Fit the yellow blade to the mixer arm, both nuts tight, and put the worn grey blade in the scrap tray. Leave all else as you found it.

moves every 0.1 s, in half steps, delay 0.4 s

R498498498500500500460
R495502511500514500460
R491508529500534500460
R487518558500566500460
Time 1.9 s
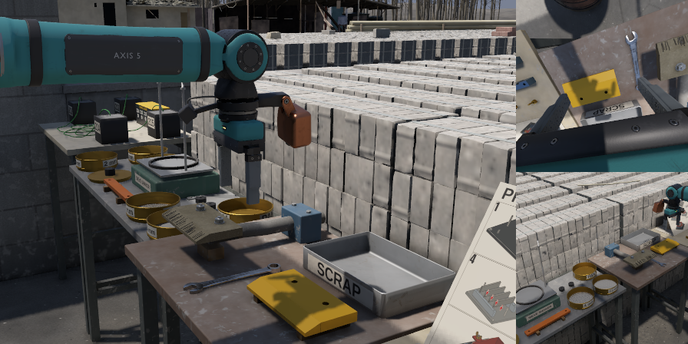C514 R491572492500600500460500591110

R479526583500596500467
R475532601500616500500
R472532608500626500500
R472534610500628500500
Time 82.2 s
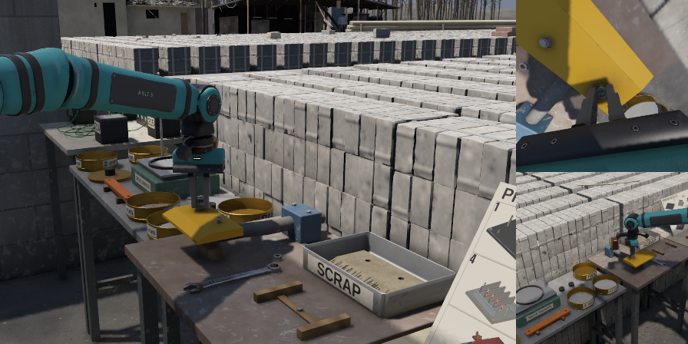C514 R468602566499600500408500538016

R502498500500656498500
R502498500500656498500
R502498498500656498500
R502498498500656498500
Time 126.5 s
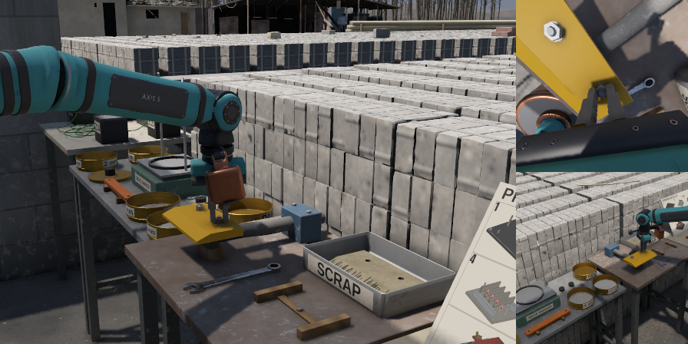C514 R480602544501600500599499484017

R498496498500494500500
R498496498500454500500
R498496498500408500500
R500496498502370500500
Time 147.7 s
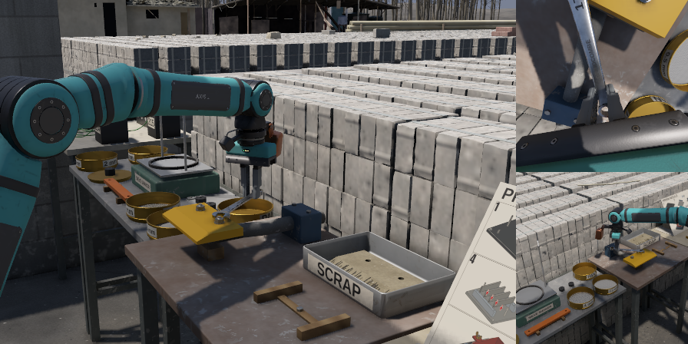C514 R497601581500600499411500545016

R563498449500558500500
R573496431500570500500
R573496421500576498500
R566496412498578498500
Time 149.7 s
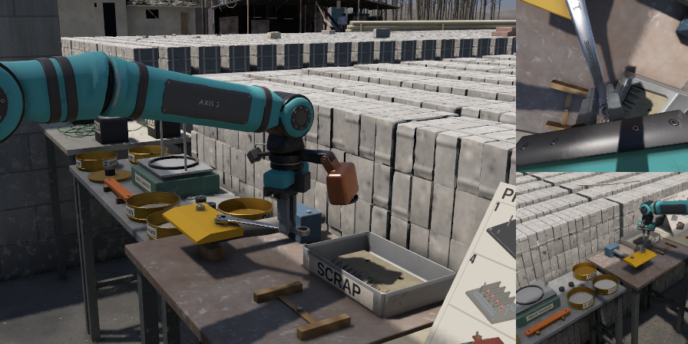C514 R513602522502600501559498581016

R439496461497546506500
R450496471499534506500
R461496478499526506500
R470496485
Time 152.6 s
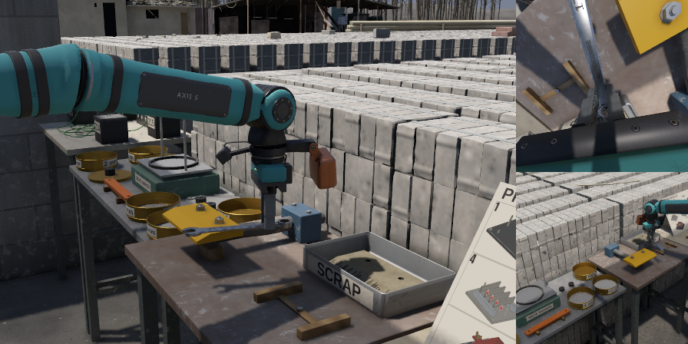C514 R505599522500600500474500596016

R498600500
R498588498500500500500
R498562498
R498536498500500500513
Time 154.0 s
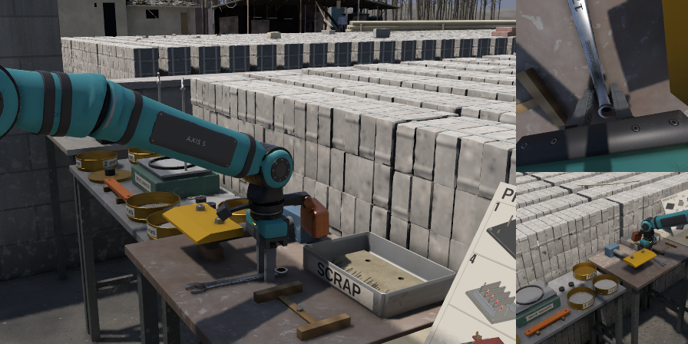C514 R504626525500600500466500594029

R496348496
R484348486
R467352474500500500540
R445362456500500500540
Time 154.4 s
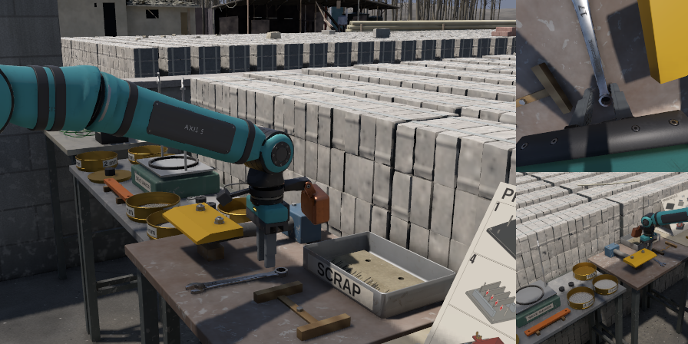C514 R504611525500600500466500594029

R431378445500500500540
R431400445500500500540
R442424454500500500535
R462454470
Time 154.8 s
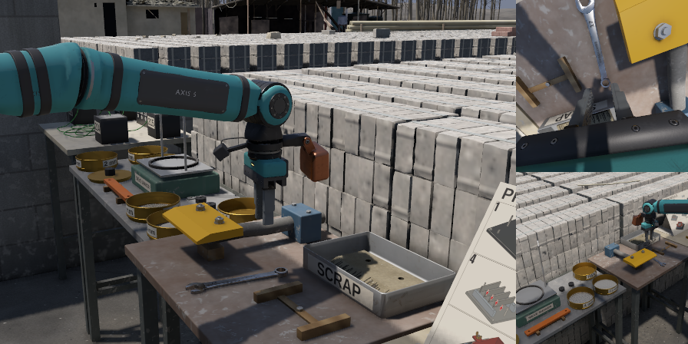C514 R500588523500600500466500594062

hold
hold
R498496498
hold
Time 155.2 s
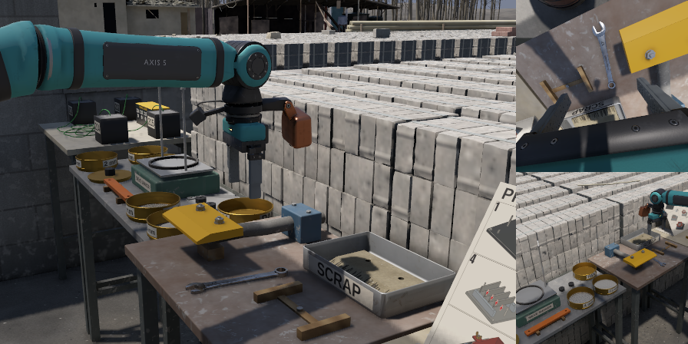C514 R492575516500600500466500594110

hold
hold
hold
hold
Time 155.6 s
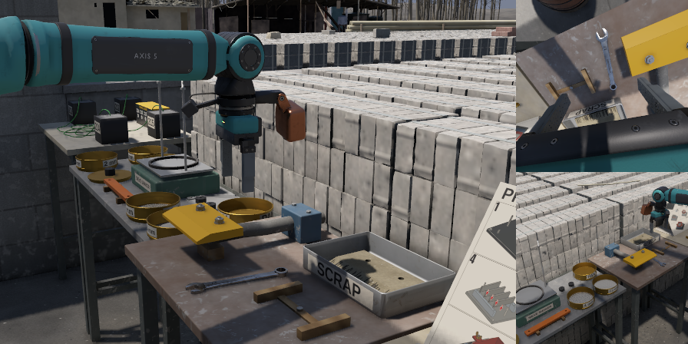C514 R490573515500600500466500594110

hold
hold
hold
hold
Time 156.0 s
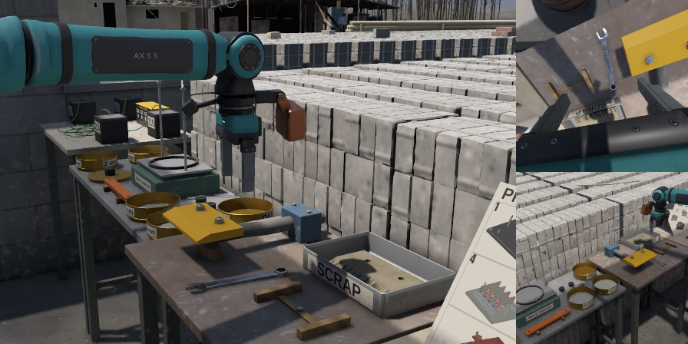C514 R490573515500600500466500594110

hold
hold
hold
hold
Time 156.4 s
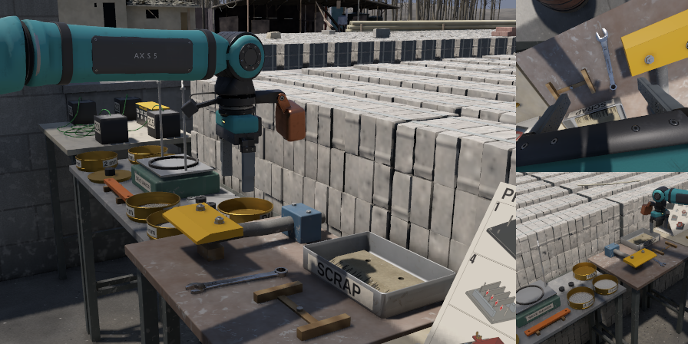C514 R490573515500600500466500594110

done
